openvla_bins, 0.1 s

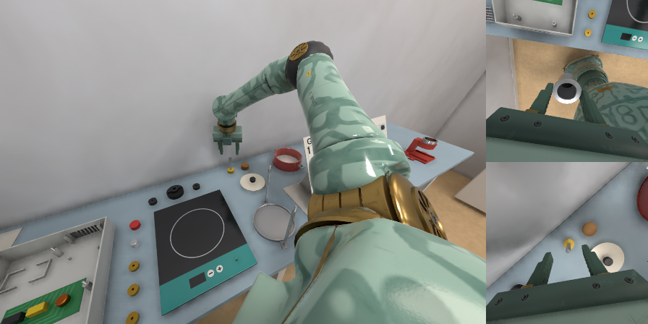R -59 -46 722, 0 65 76, 100 1 -1, 56. L -244 252 108, 0 80 61, 93 -22 29, 52. Base. Head -56 37. Camera 518, 0 -80 -61

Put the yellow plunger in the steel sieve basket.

129 132 132 128 128 128 84 128 128 128 128 128 128 107 128 128 128 128 128
